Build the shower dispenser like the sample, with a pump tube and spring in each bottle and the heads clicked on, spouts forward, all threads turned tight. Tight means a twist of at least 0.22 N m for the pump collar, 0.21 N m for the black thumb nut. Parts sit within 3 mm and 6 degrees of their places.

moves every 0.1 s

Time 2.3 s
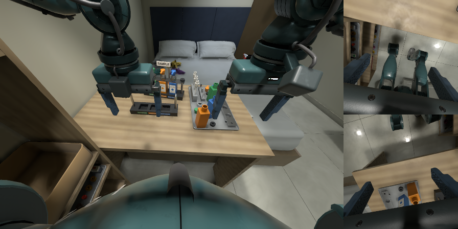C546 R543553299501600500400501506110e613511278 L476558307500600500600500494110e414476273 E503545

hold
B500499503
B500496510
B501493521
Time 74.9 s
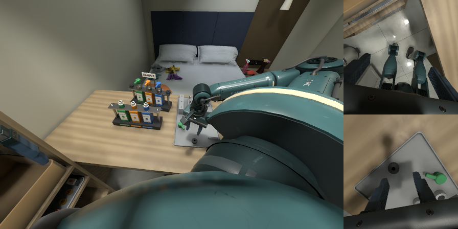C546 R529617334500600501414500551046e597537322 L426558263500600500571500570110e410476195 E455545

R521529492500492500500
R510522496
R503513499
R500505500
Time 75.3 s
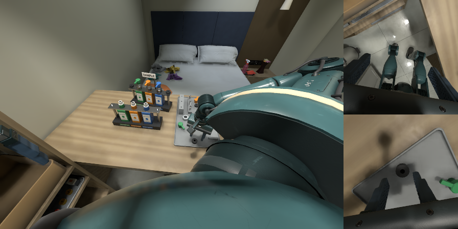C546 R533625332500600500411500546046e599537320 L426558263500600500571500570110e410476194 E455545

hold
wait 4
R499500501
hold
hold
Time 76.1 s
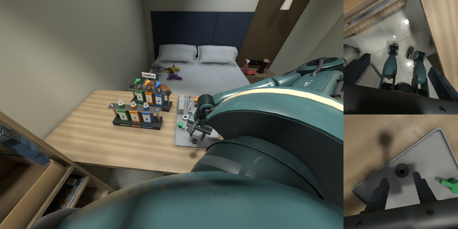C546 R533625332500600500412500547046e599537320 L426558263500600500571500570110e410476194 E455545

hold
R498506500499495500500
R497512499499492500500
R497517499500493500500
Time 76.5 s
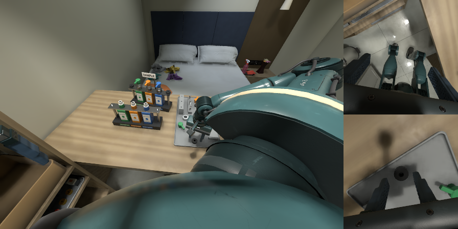C546 R532628332500600500408500540046e597538322 L426558263500600500571500570110e410476194 E455545

R498518499500495500500
R499515499
R500511500
R500506500
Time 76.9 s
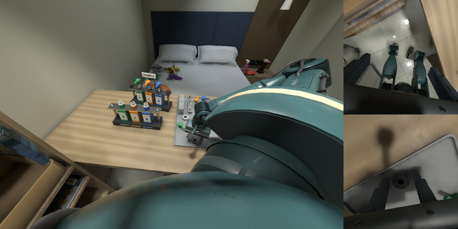C546 R532634332500600499407500537046e594539325 L426558263500600500571500570110e410476194 E455545

R500502500
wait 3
R500500500500500500479
hold
hold
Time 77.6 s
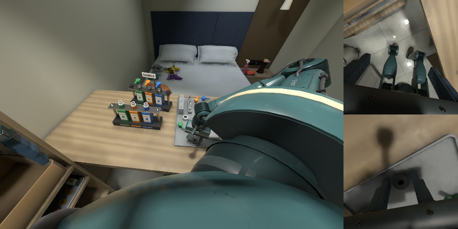C546 R532634332500600500407500537041e594539326 L426558263500600500571500570110e410476194 E455545

hold
hold
hold
R500499500500500500495
R500495500
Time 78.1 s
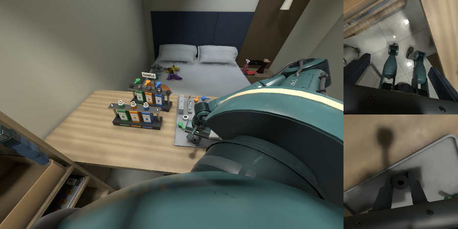C546 R532634332500600500407500537029e594539326 L426558263500600500571500570110e410476194 E455545

R498489501500499500500
R490478507500494500500
R482469513500488500500
R474466517500483500500
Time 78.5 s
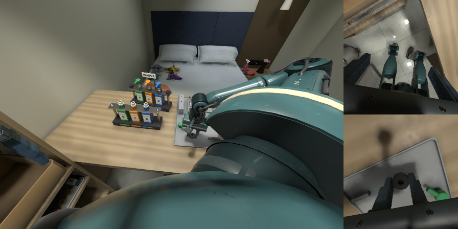C546 R527624336500600500403500526029e595539325 L426558263500600500571500570110e410476194 E455545

R469467520500479500500
R467467522500475500500
R467468522500473500500
R466469522501472500500
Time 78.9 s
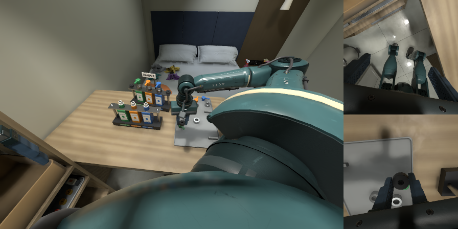C546 R513610345500600499401500489029e586541333 L426558263500600500571500570110e410476194 E455545

R465470522501471500500
R465471522500472500500
R465472523500473500500e467496520
R465473523501475500500e465492519
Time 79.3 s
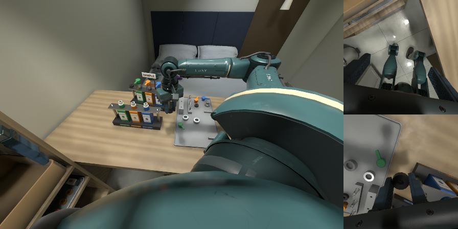C546 R498598355501600500413500450029e573541342 L426558263500600500571500570110e410476194 E455545

R465474523501478500500
R467478521500483500500
R471482519500487501500
R481493513501493501500
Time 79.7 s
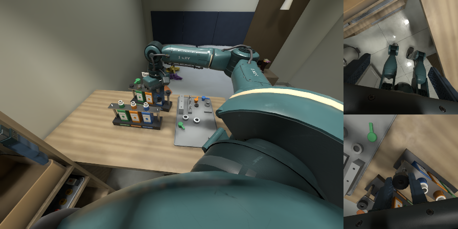C546 R485589364500600499427500431029e558538348 L426558263500600500571500570110e411476194 E455545

R490501507
hold
R499502500
hold
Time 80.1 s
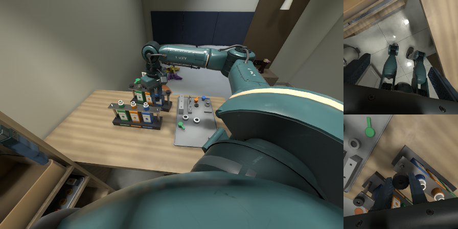C546 R483590365500600500428500431029e555539349 L426558263500600500571500570110e410476194 E455545

hold
hold
hold
R501500500
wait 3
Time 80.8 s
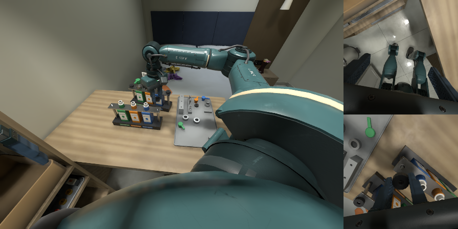C546 R483590365500600500427500431029e556539349 L426558263500600500571500570110e410476194 E455545

R499507499
R498514499500500499500
R498519499
R498520499501500500500
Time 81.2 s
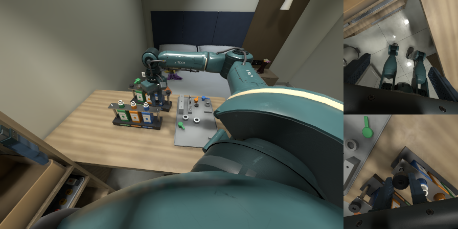C546 R483596364501600500427501431029e555540349 L426558263500600500571500570110e410476194 E455545

R499519499
R500516499500499500500
R500511500500492500500
R500506501500484500500
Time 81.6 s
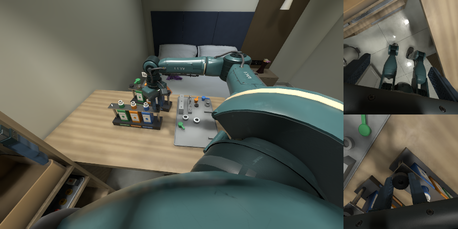C546 R483602364501600501431501428029e555542349 L426558263500600500571500570110e410476194 E455545

R500503500500480500500
R500503500500481500500
R500504500500489500500
R500505500500500500500
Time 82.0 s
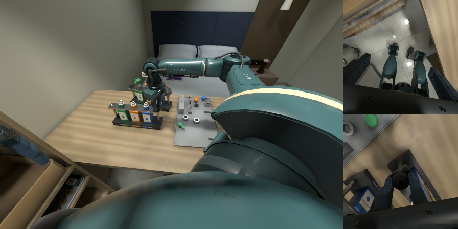C546 R483603364501600501450501413029e555543349 L426558263500600500571500570110e410476194 E455545

R500504500500521500500
R500504500500542500500
R500504500500553500500e501498500
R500504500500555500500
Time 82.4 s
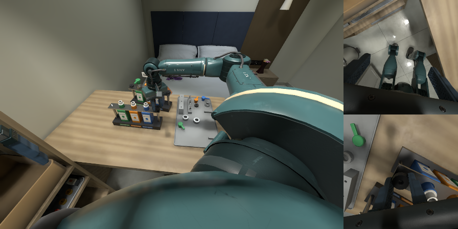C546 R482603364501600501415501447029e554543349 L426558264500600500571500570110e410476195 E455545

R500504500500555500500
R500504500500555501500
R500504500500555501500
R500504500500556501500
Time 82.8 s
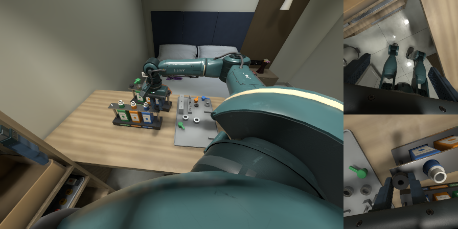C546 R483603364501600501403501523029e554543349 L426558264500600500571500570110e410476195 E455545

R500504500500556501500
R500504500500555501500
R500504500500555501500e500500500
R500504500500554501500e501497500
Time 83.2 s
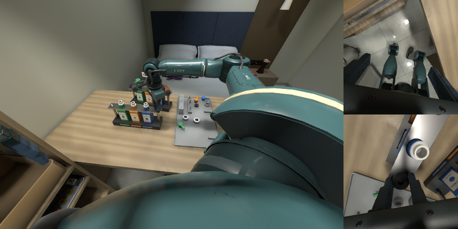C546 R483603364501600501449499586029e554544349 L426558264500600500571500570110e410476195 E455545

R500504500500555501500
R500504500500555501500
R500504500500555501500
R500504500500555501500
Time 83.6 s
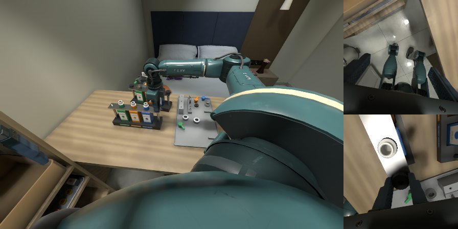C546 R483603364501600502534498594029e555544349 L426558264500600500571500570110e410476195 E455545

R500504500500555501500
R500504500500556500500
R500504500499556500500
R500503500499556501500
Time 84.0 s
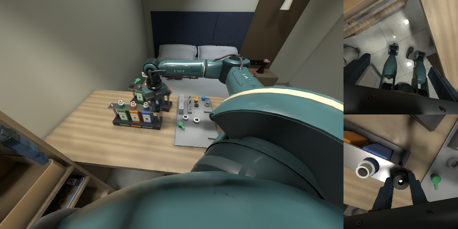C546 R483603364501600502591498541029e555545349 L426558264500600500571500570110e410476195 E455545

R500503500500555501500e500499500
R500503500500555501500
R500503500500555501500
R500503500500556501500
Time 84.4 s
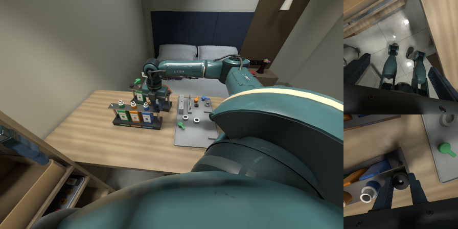C546 R483604364501600502593499464029e555545349 L426558264500600500571500570110e410476195 E455545

R500503500500555501500
R500503500499556501500
R500503500499556501500e501498500
R500503500500552501500
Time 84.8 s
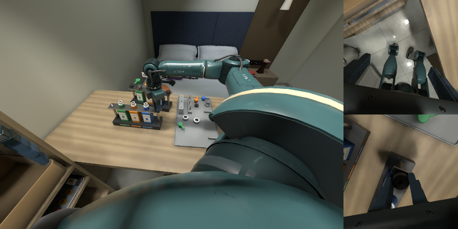C546 R483604364501600501540501408029e554545349 L426558263500600500571500570110e410476195 E455545

R500503500500533500500
R500503500500513500500
hold
hold
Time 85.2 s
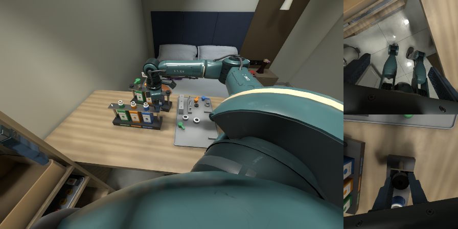C546 R483604364501600501521501402029e554545349 L426558264500600500571500570110e410476195 E455545

R500503500500500500510
hold
hold
hold
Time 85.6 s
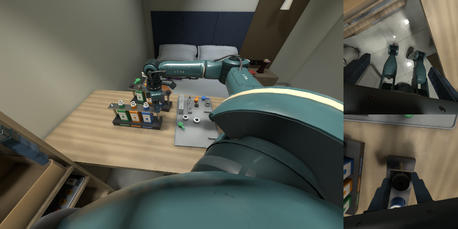C546 R483605364501600501521501402039e554545349 L426558263500600500571500570110e410476194 E455545

R500500500500497500500
R500500500500478500500
R500500500500458500500
R500500500500448500500
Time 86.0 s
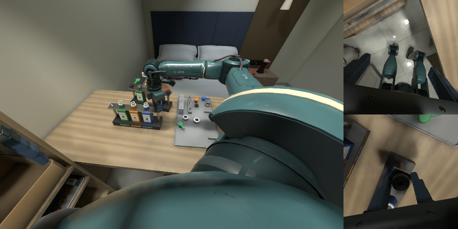C546 R483605364501600501558500419039e555545349 L426558263500600500571500570110e410476194 E455545

R500500500500446499500
R500500500500446499500
R500499500500446500500
R500499500500446500500e502495500
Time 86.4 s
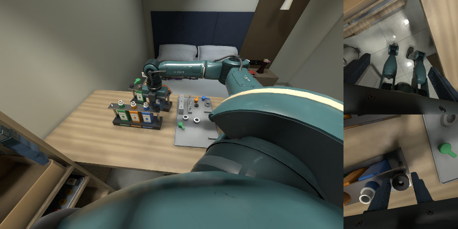C546 R483604364501600501599499485039e555546349 L426558263500600500571500570110e410476194 E455545

R500500500501445500500
R500500500501446500500
R500500500500447499500
R500500501500446499500
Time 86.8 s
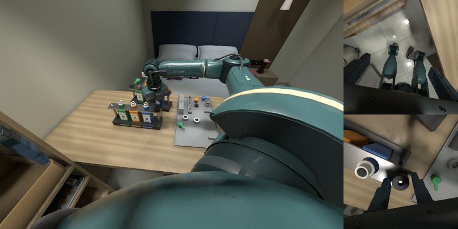C546 R483604364501600501580498559039e555544349 L426558263500600500571500570110e410476194 E455545

R500500500500445499500
R500500500500445500500
R500500500500446500500
R500500500500446500500e501497500
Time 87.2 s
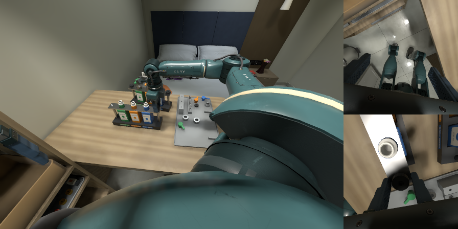C546 R483604364501600501513499599039e555545349 L426558263500600500571500570110e410476194 E455545

R500499500500446499500
R500499500500446499500
R500500500500446500500
R500500500500446500500
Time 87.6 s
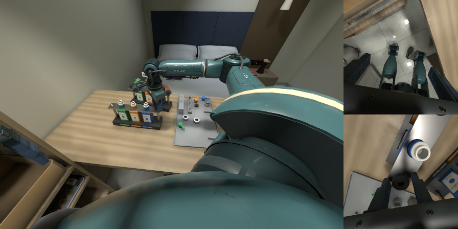C546 R483604364501600501447500585039e555544349 L426558263500600500571500570110e410476194 E455545

R500500500500445500500
R500500500500446499500e498496501
R500500500500446499500
R500499500500446500500
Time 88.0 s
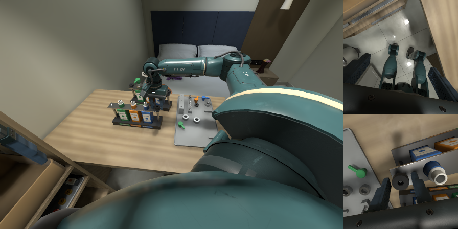C546 R483603364501600501401501511039e555542349 L426557263500600500571500570110e411476194 E455545

R500500500500446500500
R500500500500446499500
R500500500500446499500
R500500500500447500500
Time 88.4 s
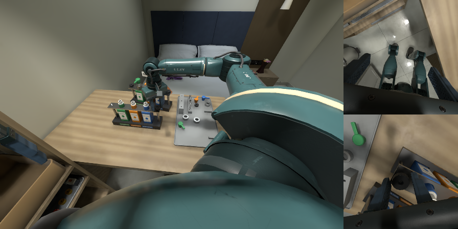C546 R483603364501600501422501437039e554543349 L426557263500600500571500570110e411476194 E455545

R500500500500449500500e500497500
R500500500500468500500
R500500500501488500500
hold
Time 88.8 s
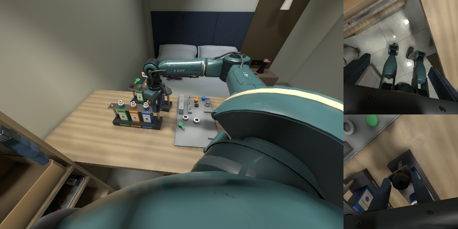C546 R483604364501600501453502412039e555543349 L426558263500600500571500570110e410476194 E455545

hold
R500500500500501500480
hold
hold
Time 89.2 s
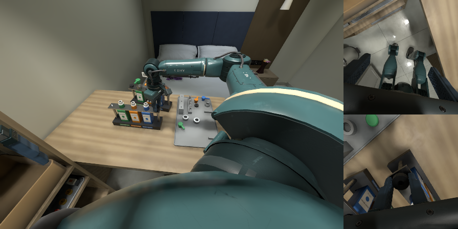C546 R483604364501600501452502412029e555543349 L426558263500600500571500570110e410476194 E455545

hold
R500500500500504500500
R500500500499522500500
R500500500499542500500
